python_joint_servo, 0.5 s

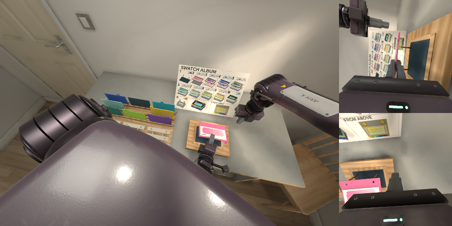R joints 92 1 -126 53 -61 22 121, 595 -61 153, 1 0 -100, 45 -89 0, 0. L joints -1 3 -73 83 82 -13 -76, 431 11 132, 95 20 -24, -22 -10 -97, 5. Torso joints 856. Base. Head 39 58. Camera 109 39 753, 41 33 -85, 62 -78 0
right.servo_j([1.601, 0.018, -2.199, 0.923, -1.058, 0.379, 2.104])
right.gripper.move(0.000)
left.servo_j([-0.012, 0.057, -1.266, 1.446, 1.429, -0.221, -1.324])
left.gripper.move(0.005)
torso.move(0.856)
base.move(0.000, 0.000, 0.000)
head.move(0.674, 1.014)

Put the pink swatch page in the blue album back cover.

left.servo_j([-0.022, 0.050, -1.247, 1.418, 1.403, -0.196, -1.302])
left.gripper.move(0.000)
